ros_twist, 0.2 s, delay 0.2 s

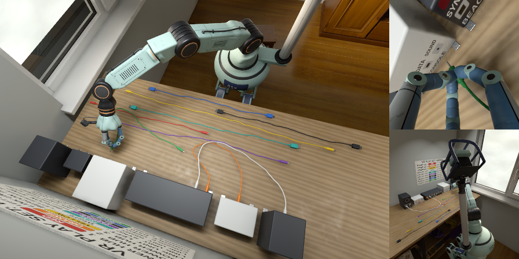R 634 -430 843, 61 7 -79, -78 -8 -62, 0, tips 0 -3 141, 9 3 144, -9 2 144. Base. Camera 795 49 1649, -38 -18 -91, -31 95 -6

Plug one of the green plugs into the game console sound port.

twist: {linear: {x: 0.005, y: 0.001, z: -0.005}, angular: {x: 0.00, y: 0.01, z: 0.02}}
gripper: {position: 0.024}
thumb: {thumb_x: 0.000, thumb_y: 0.000, thumb_z: 0.000}
index: {index_x: 0.000, index_y: 0.000, index_z: 0.000}
middle: {middle_x: 0.000, middle_y: 0.000, middle_z: 0.000}
cmd_vel: {linear: {x: 0.000, y: 0.000}, angular: {z: 0.00}}
